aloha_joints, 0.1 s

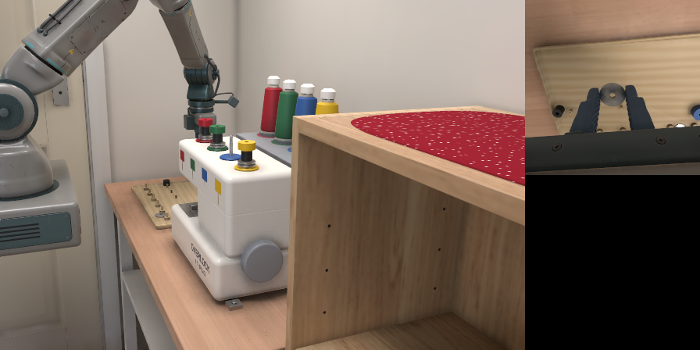R joints 0 41 36 105 -34 44 54, 513 227 814, 1 0 -100, 1 -100 0, 29. Torso joints 449. Camera 114 -1116 1160, 38 88 -27, 92 -39 2
[0.002, 0.724, 0.630, 1.829, -0.593, 0.775, 0.937, 0.26, 0.449]

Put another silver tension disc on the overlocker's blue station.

[0.175, 0.599, 0.696, 1.930, -0.530, 0.800, 0.810, 0.01, 0.450]
